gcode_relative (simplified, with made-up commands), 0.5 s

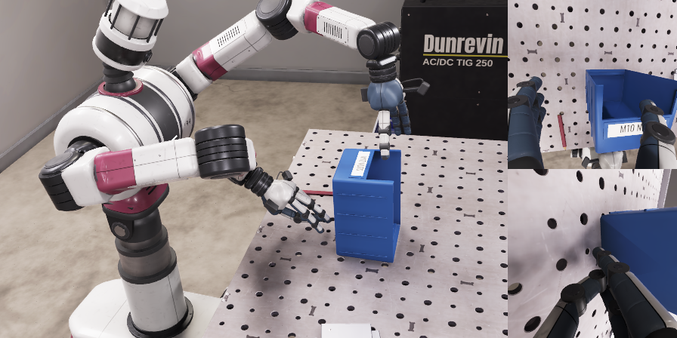R 500 73 32, 79 4 -62, 62 3 79, 0, tips 0 22 138, 23 9 156, 0 31 157, -23 9 156. L 668 161 235, 17 -12 -98, -2 -99 12, 126, tips 0 76 145, 23 -74 147, 0 -74 147, -23 -74 147. Camera 869 -1069 914, -35 78 -51, 93 36 -10

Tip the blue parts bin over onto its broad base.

T1 G91 G1 X17.1 Y1.8 Z-3.9 A0.0 B0.0 C-0.3 S0.0
T1 M100 (thumb) 0.0 2.0 -2.5
T1 M100 (middle) 0.0 -3.1 -0.7
T2 G91 G1 X-35.9 Y-1.6 Z-27.0
